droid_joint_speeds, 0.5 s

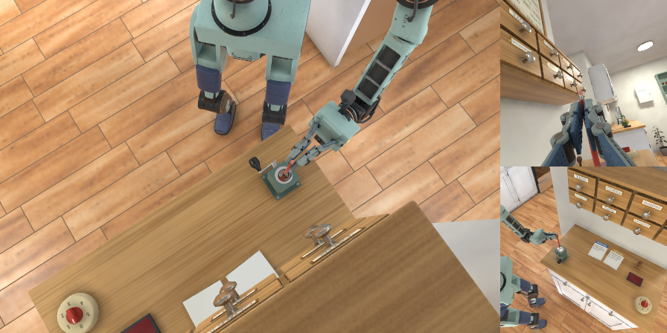R joints -86 66 -23 117 -71 99 -6, 393 199 232, 72 -50 48, -57 -82 0, 6. Torso joints 442. Camera 570 137 1030, -17 -4 -98, -20 98 0

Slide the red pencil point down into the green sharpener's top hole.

[0.01, 0.04, 0.01, -0.01, 0.01, -0.01, 0.03, 1.00, 0.000]
